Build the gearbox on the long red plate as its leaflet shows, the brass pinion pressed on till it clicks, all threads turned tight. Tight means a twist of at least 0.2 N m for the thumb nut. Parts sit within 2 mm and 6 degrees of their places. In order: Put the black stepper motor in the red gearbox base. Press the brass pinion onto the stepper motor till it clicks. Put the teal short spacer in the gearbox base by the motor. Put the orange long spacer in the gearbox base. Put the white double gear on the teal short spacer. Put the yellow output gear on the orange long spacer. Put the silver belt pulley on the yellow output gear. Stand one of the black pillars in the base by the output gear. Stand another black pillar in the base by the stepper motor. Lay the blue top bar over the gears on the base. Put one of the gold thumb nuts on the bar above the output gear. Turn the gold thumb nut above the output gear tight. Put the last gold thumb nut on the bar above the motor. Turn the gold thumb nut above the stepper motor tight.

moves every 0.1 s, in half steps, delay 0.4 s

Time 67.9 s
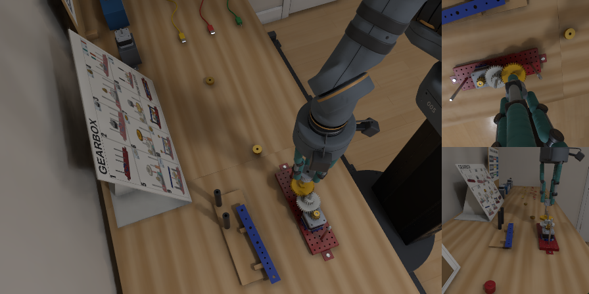C560 R536678337500600500425500566032e562558361

R500524500
R502528500
R502526500
R500522500
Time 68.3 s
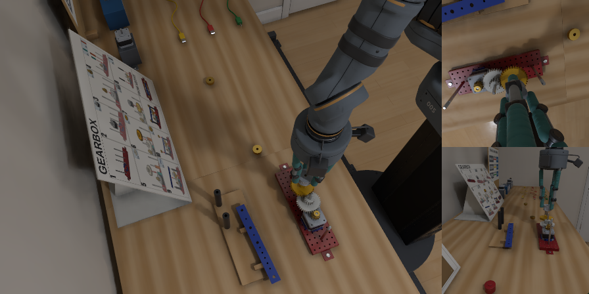C560 R536685337500600500425500566032e559562358

R500512500
hold
hold
R500506500500488500500
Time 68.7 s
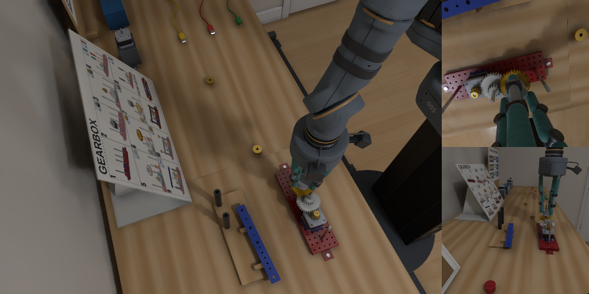C560 R536690337500600500425500566032e557565356

R500506500500476500500
R500506500500472500500
R500506500500474500500
R500500500500484500500
